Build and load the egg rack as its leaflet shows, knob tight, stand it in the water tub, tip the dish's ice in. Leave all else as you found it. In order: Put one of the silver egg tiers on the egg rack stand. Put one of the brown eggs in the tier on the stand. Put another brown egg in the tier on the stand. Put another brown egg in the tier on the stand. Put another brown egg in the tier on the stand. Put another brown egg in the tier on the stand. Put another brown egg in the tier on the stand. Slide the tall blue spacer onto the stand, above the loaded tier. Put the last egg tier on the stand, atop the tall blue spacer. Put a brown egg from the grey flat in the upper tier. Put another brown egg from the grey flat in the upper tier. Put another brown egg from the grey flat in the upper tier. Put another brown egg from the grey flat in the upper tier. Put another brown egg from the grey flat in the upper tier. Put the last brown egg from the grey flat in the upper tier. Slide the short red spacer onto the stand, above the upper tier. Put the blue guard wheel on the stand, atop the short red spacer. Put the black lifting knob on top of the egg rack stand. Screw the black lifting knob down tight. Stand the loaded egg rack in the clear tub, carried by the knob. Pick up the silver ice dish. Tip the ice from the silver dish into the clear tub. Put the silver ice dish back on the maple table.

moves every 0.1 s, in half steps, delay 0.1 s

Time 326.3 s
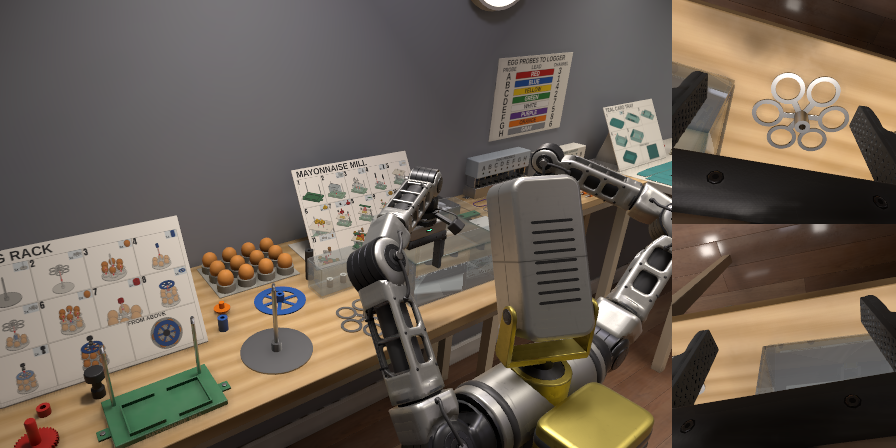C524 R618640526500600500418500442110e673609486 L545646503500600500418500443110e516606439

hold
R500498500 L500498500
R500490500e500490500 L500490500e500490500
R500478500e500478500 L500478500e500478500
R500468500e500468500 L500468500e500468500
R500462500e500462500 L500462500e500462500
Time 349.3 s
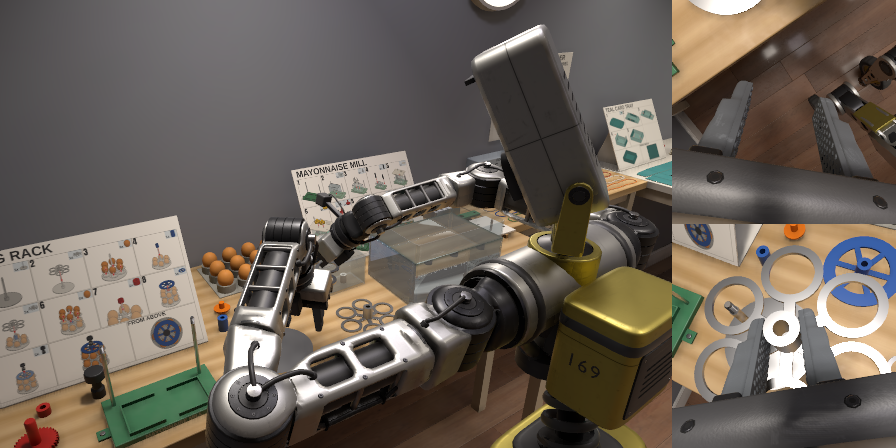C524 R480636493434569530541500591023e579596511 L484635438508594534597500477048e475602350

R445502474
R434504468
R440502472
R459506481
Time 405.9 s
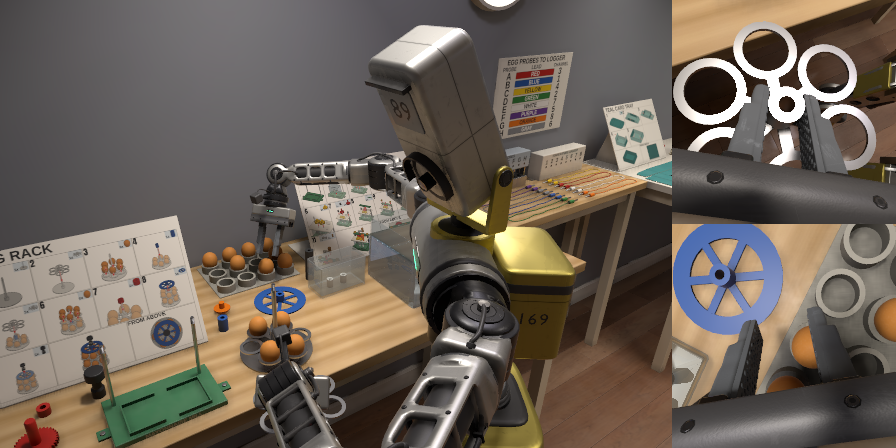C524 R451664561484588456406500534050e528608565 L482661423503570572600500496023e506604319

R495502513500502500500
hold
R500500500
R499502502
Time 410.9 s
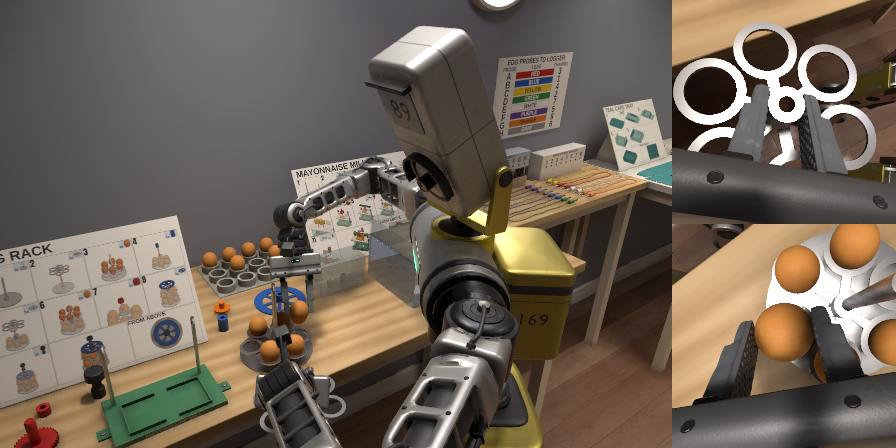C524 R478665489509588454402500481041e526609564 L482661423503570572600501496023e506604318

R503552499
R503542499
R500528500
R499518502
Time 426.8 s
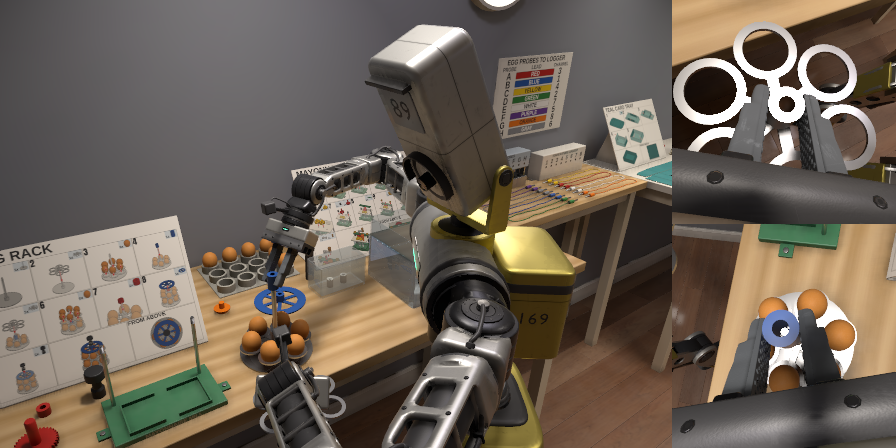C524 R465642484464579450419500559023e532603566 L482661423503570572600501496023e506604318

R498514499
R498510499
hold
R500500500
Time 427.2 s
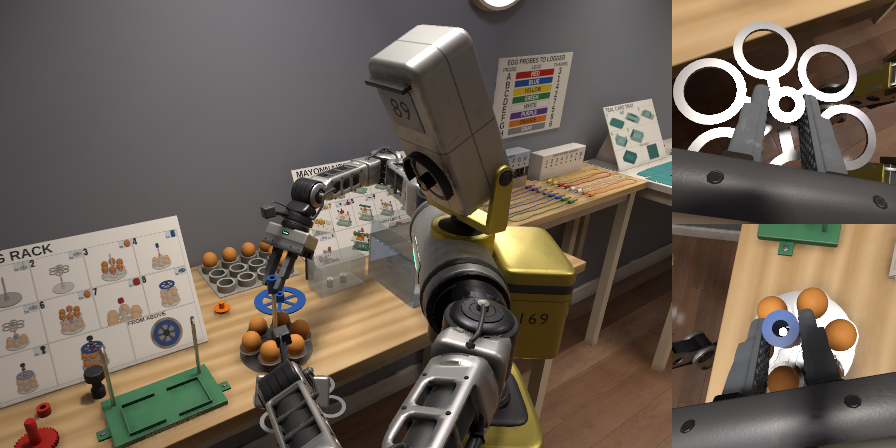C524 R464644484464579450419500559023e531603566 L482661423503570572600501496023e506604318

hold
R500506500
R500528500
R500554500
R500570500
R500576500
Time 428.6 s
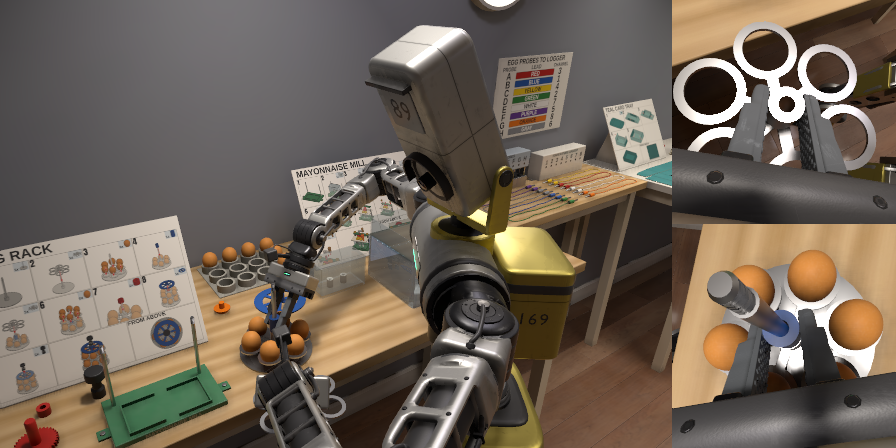C524 R464669484464579450419500559038e530609565 L482661423503570572600501496023e506604318

hold
hold
hold
R511468517 L489482526500490500500
R523438534 L479464554500480500500
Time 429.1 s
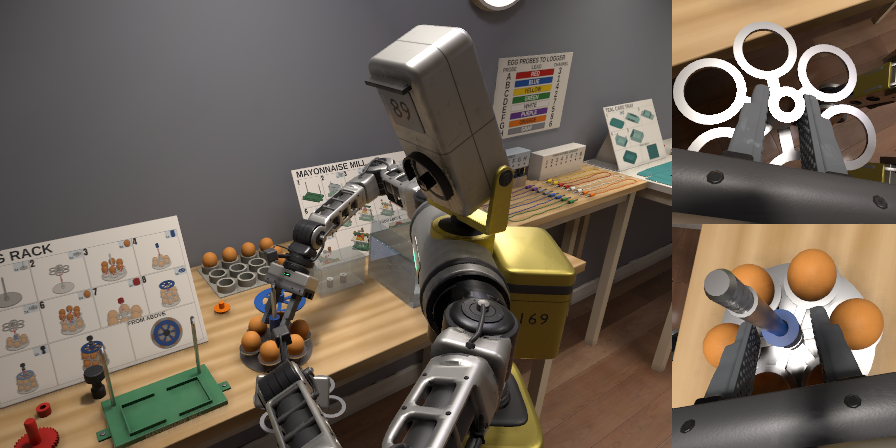C524 R465667485464579450419501559040e532608566 L481660425501569572600500499023e504604320

R526436545500502500500 L475452570500476500500
R520452548500508500500 L471448575500474500500e432464555
R497472550501520498500 L467446578500472500500
R475490550500530496511 L467446578502470501500
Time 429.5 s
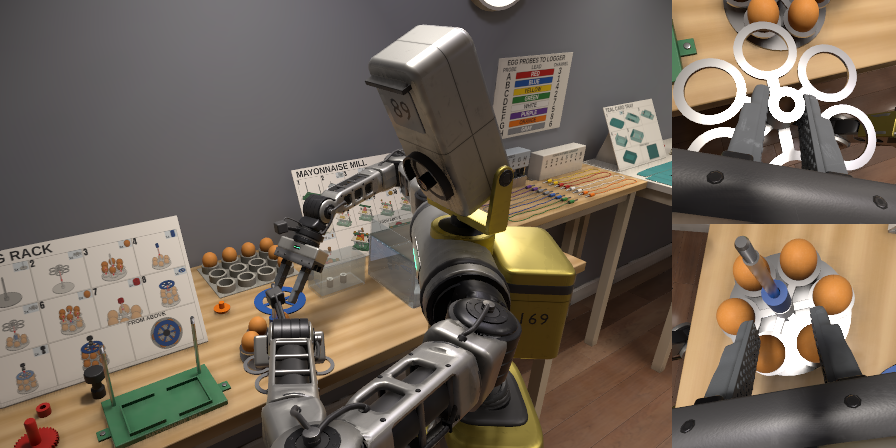C524 R469656496461579453424500565040e544605568 L475649441487570570599501517023e489597332

R462500548500534496500 L467446578503470499500
R458502546502536496500 L467448578501472498500
R458502546502536496500 L468458580501472498500e450474594
R460504547500536496500 L468468580502470501500e457476597
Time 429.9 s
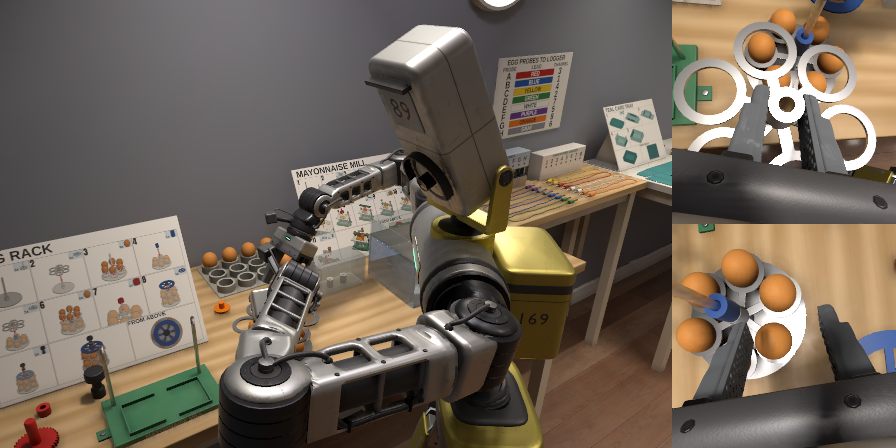C524 R460656506453581465444502583051e543605568 L468638459473570566593500538023e477592351

R459502549500538496500 L472482569502474501500
R459502549503538495500 L477494553500482500500
R458502546503536495500 L488500528500490500500
R460502547502536496500 L496500507
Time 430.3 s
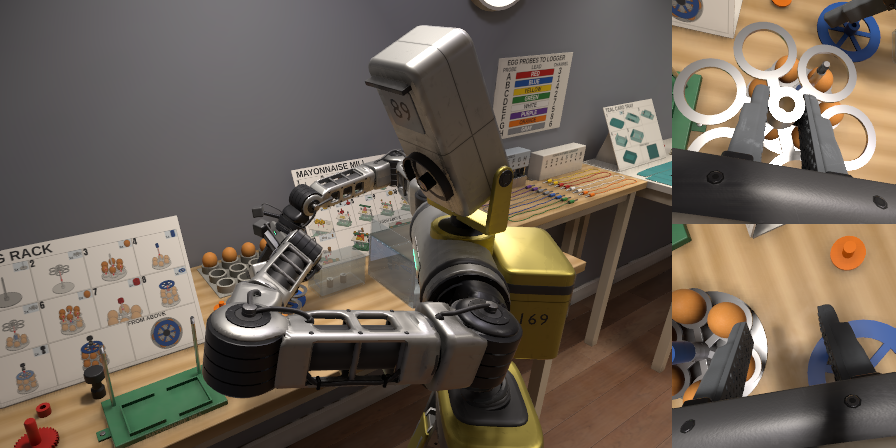C524 R451657517448583480469504595051e539605568 L463636470463570562586500551023e472590366

R462502548502538496500
R463504546500536496500
R463504546500536496500
R462504548502536496500e468496493
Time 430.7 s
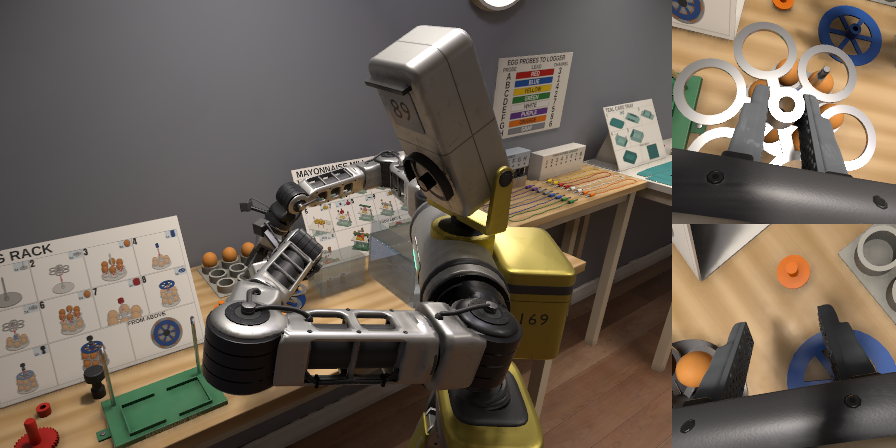C524 R443657527448585495497504600051e533606566 L463636470463570562586500551023e472591365

R462502548502538496500e464492491
R462502548502538496500
R465502547502536496500
R466502545502536496500
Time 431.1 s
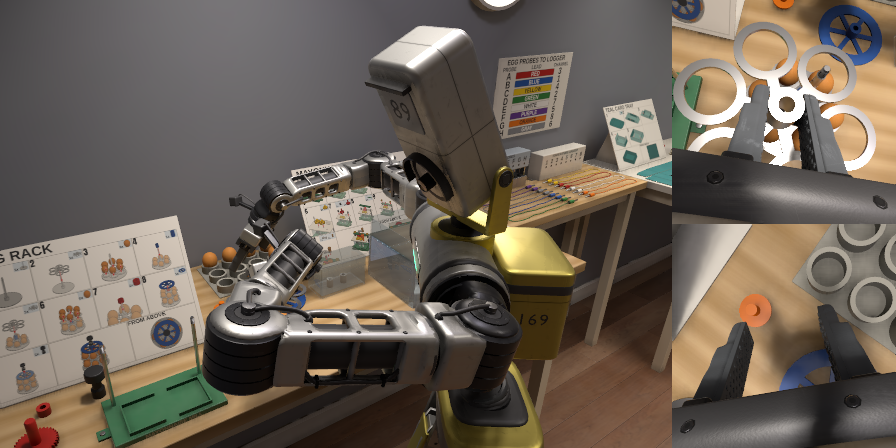C524 R434658538451587510525503597051e526605564 L463636470463570562586500551023e472591365

R464502544502536496500
R463504546500536496500
R467504544500534496500
R472502537502530496500
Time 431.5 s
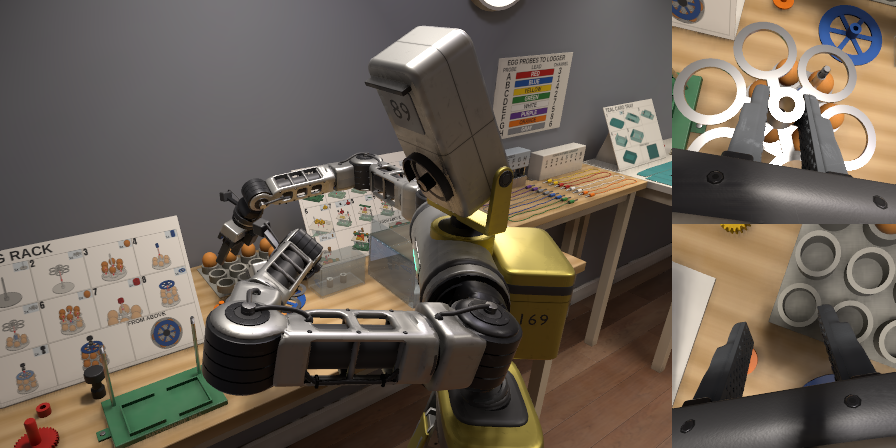C524 R426659548459588523550501587051e517605560 L463636470463570562586500551023e472591365

R484500523501518498500
hold
hold
R501498498502500501500
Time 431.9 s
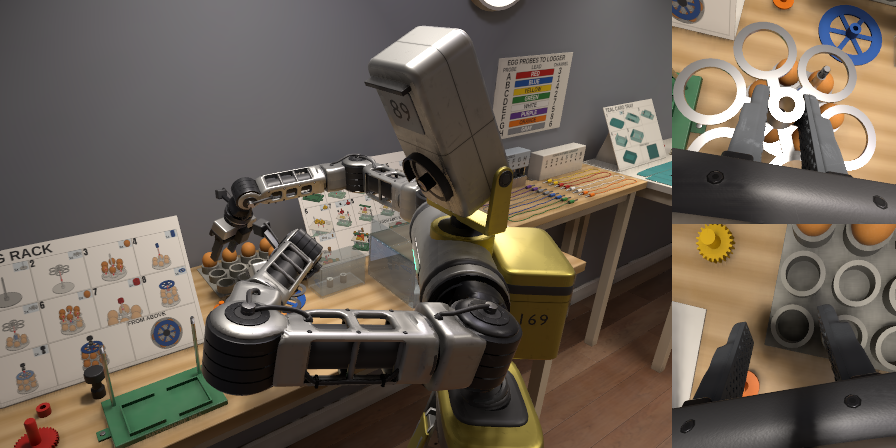C524 R424659550461588526557501582051e514605559 L463636470463570562586500551023e472591365

hold
R500500500
L502500505
L502500530
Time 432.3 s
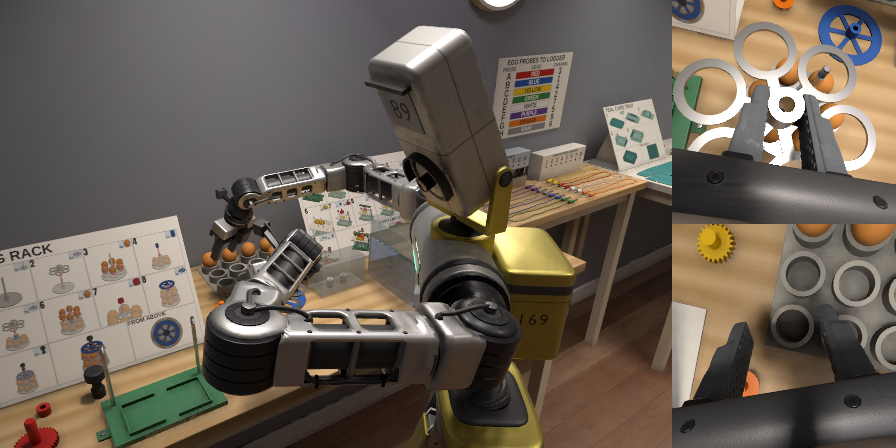C524 R424659550461588527557500582051e514605559 L463636471463570562586500551023e472591366

L504502558
L505502570e489500566
L505502565503500499500e494500564
L503506542
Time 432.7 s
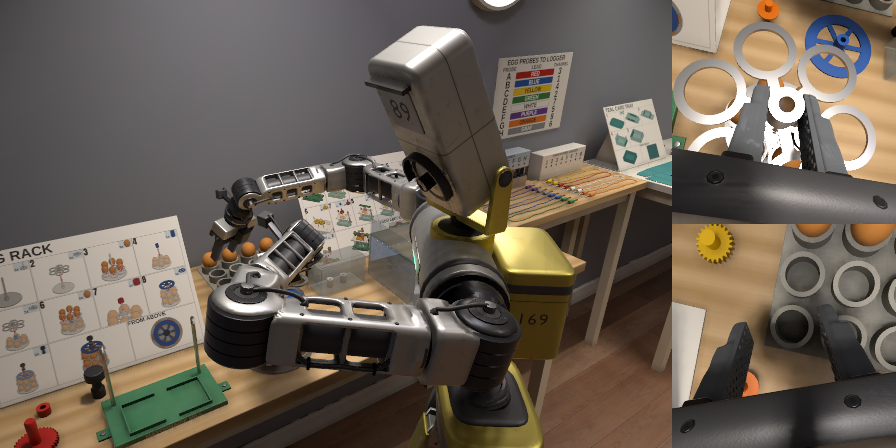C524 R424659551461588527557500582051e514605559 L464637484463570562586500551023e470591380

L501514521
L501520507
L502524501
L500516500
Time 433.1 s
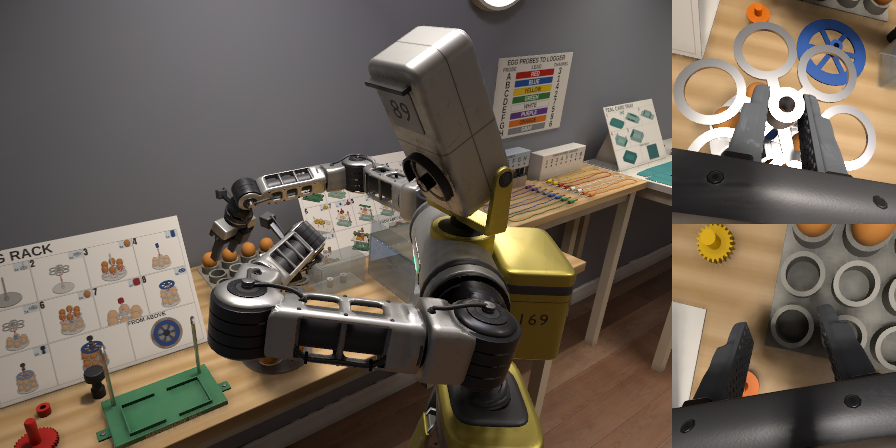C524 R424659550461588527557500582051e514605559 L464641487464569562586500551023e469594383

hold
hold
hold
L501506498
L501514498
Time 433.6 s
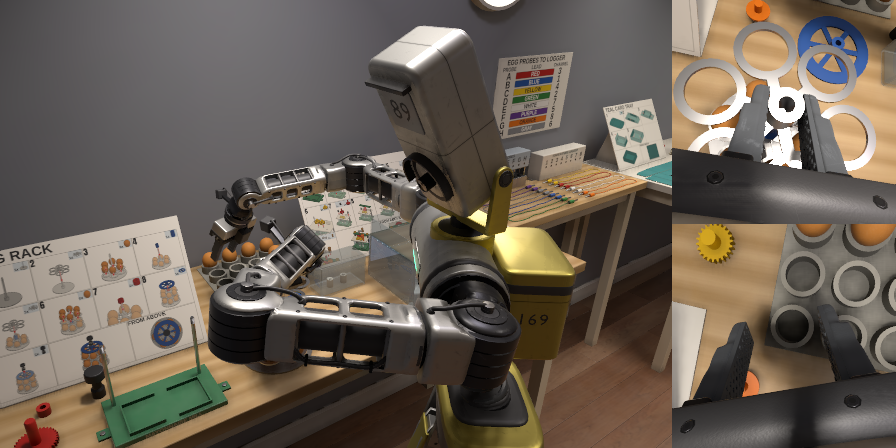C524 R424659550461588527557500582051e514605559 L464642487464569562586500551023e469595383

L501512498
hold
hold
L500528500
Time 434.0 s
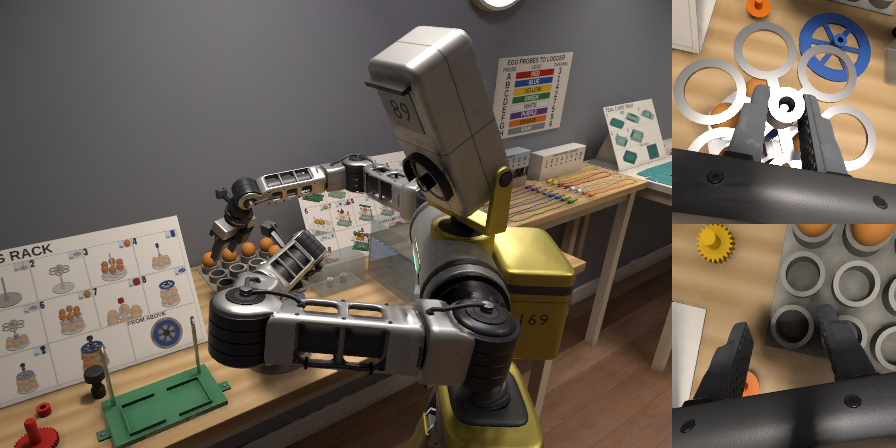C524 R424659550461588527557500582051e514605559 L464644487464569562586499551023e469596383

L500554500
L500564500e497540505
L501558498e501532507
L503542499
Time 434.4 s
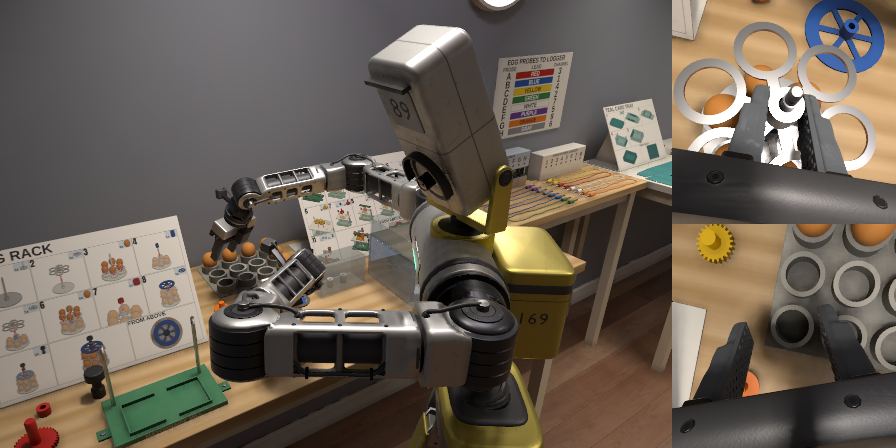C524 R424659550461588527557500582051e514605559 L464656487463569562586500551023e468604384

L502528501
L500512500
L501504498500500500517
hold
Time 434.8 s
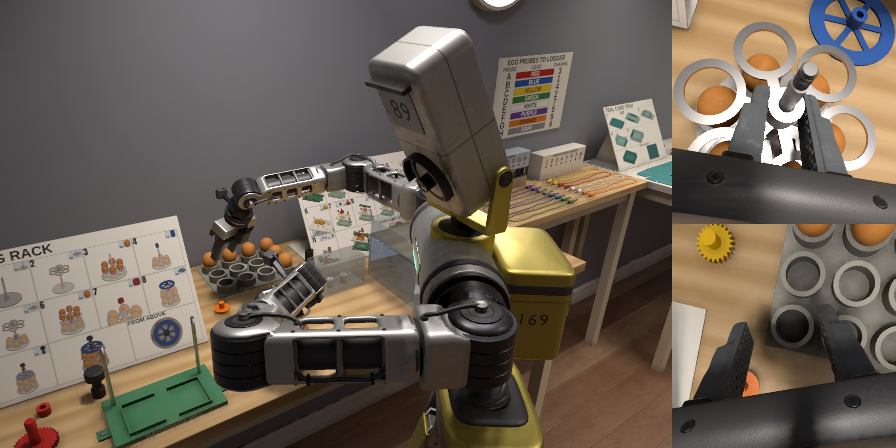C524 R424659550461588527557500582051e514605559 L464660487463569562586500551023e468607384

hold
hold
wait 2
R505504530500492500500 L509474482
R512508560500482500500 L522448462
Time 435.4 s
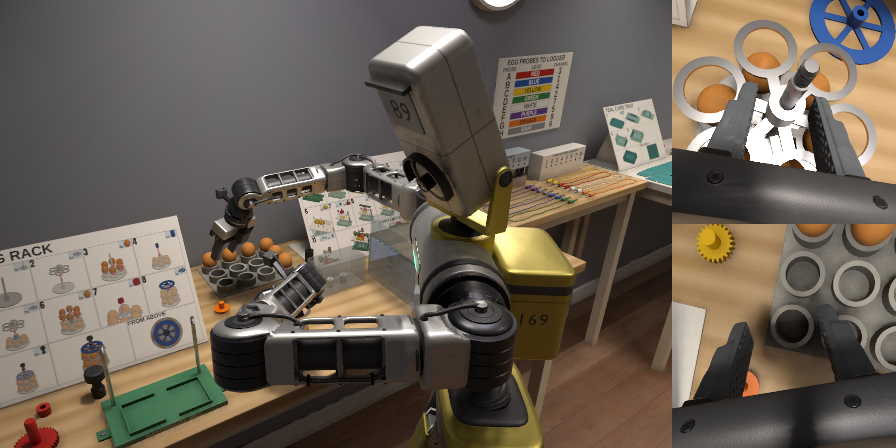C524 R425659553461588526555500584051e515605559 L465658485464569562586499551040e468606382

R516510578500476500500 L529440447500502500500
R518512583500474500500 L526446439500506500500e509454439
R519512586500474500500 L517462428500516500500
R519512586500474500500 L507480416498524499500
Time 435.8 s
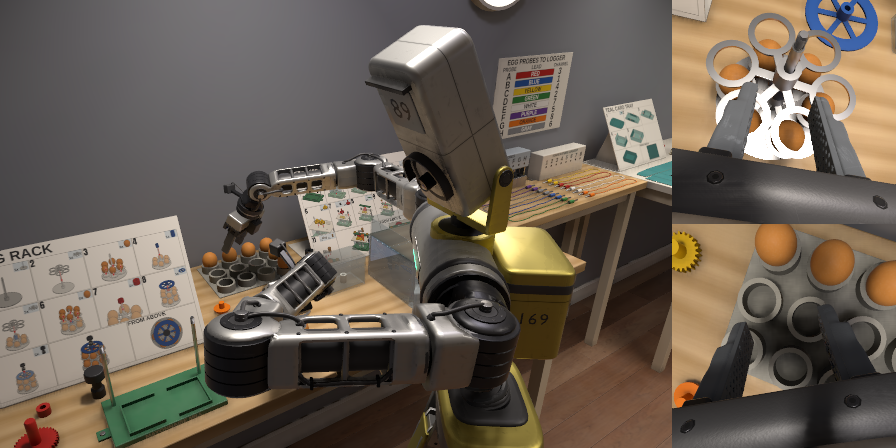C524 R429662571457588518538500592051e524606563 L470647472467569564589500546040e470597368

R519512586500472500500 L503496407498530499500
R516510582500474500500 L502506404500534500500e555474384
R516510566500480500500 L499520410500534500500
R511506548502484501500 L498532416500532500500e554478424
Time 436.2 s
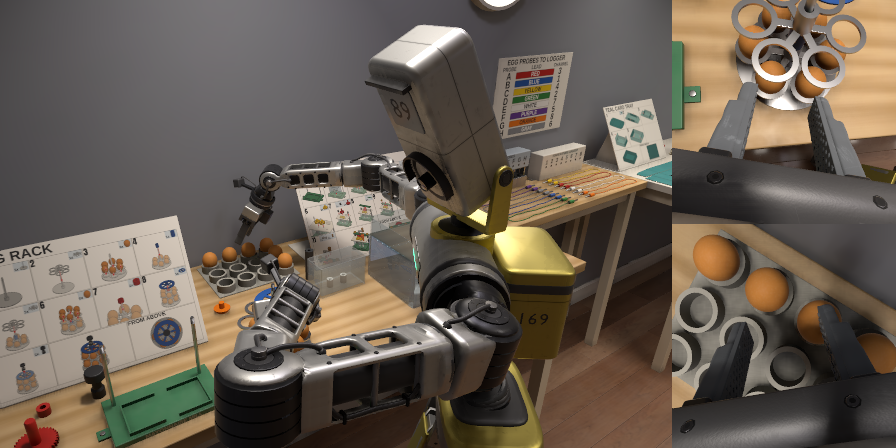C524 R432664588454588509521501598051e527608564 L471648452483569570597500524040e481592343

R506504528502490501500 L494540423500530500500e546490440
R502502510 L492542431500526500500e540526448
L496542437500524500500e539560450
Re500494500 L500538444500524500500e537564458
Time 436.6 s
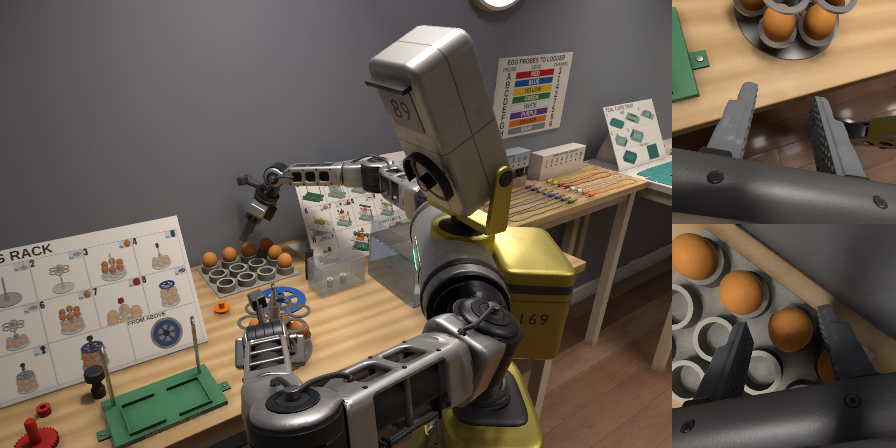C524 R433665591453588508517500599051e527609564 L469657436497569572600500504040e491597331

L499528457500518500500
L499516479500510500500
L500506496
hold
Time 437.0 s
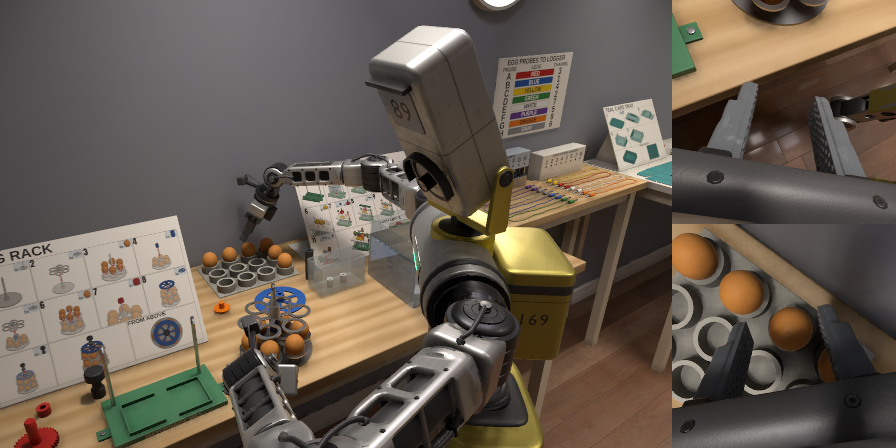C524 R433665591454588508517500599051e527607564 L469661430503569572600500496040e494603327

hold
R500522500
R500544500
R501552503
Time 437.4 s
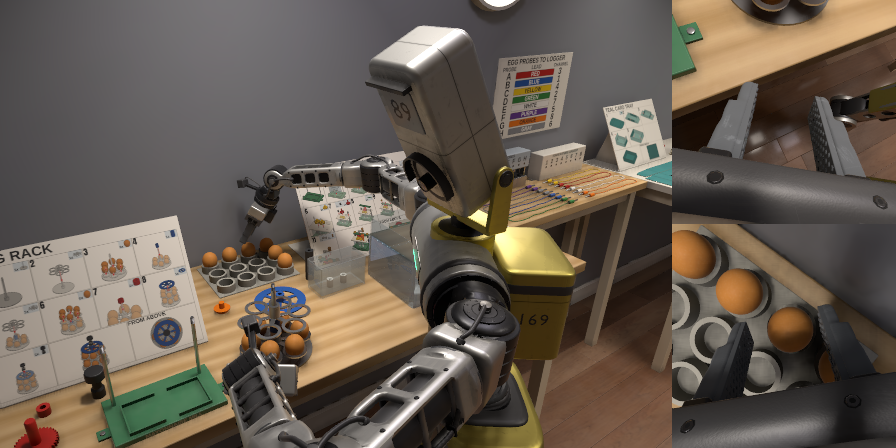C524 R433669591454588508517500599051e526609564 L469661430503569572600500496040e494603327

R501546503
R500534500
R500522500
R500510500
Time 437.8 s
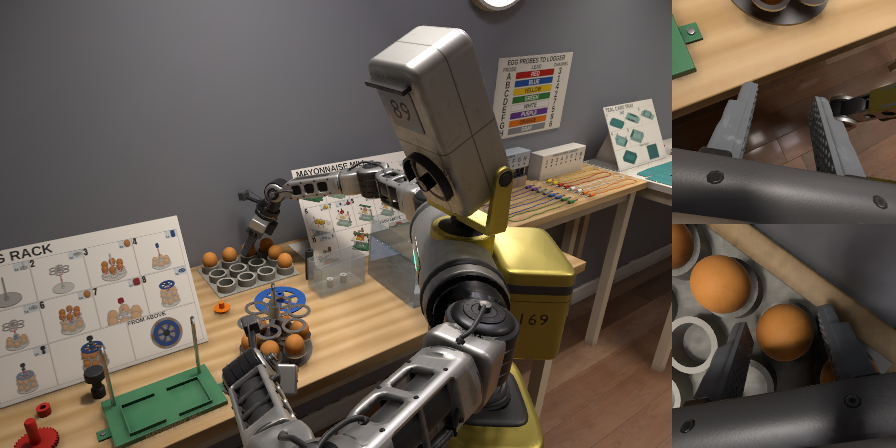C524 R433677592453588508517500599051e525612563 L469661430503569572600500496040e494603327

hold
hold
R500500500500500500496
hold
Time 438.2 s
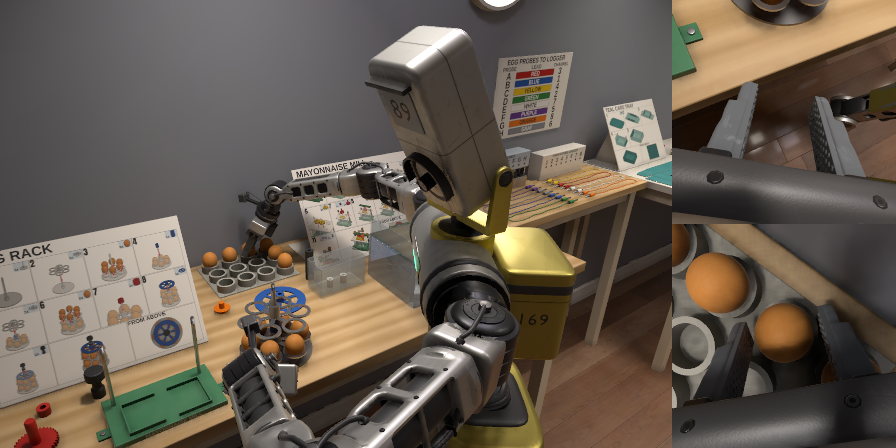C524 R433678591453588508517500599047e525612563 L469661430503569572600500496040e494603327

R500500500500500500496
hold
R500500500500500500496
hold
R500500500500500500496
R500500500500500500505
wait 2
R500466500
